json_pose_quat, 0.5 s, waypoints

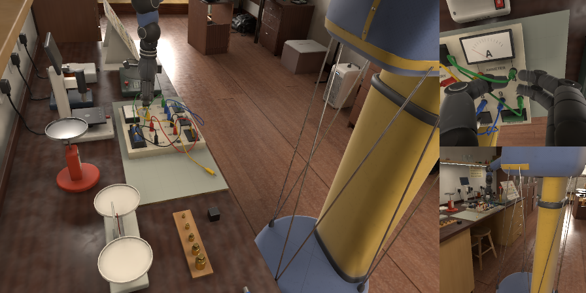R 703 -366 832, 9 4 -100, -9 -99 -4, 16, tips 0 -20 158, 15 18 160, -15 18 160. Base. Camera 733 730 1431, -24 -77 -59, -97 23 9
{"arm": {"position": [0.703, -0.366, 0.832], "rotation": [0.021, -0.998, 0.046, -0.042], "gripper": 0.016, "thumb": [0.000, -0.020, 0.158], "index": [0.015, 0.018, 0.160], "middle": [-0.015, 0.018, 0.160]}, "base": [0.000, 0.000, 0.000]}

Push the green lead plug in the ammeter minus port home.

{"arm": {"position": [0.702, -0.366, 0.837], "rotation": [0.006, -0.998, 0.066, -0.003], "index": [0.015, 0.019, 0.160]}, "base": [0.000, 0.000, 0.001]}
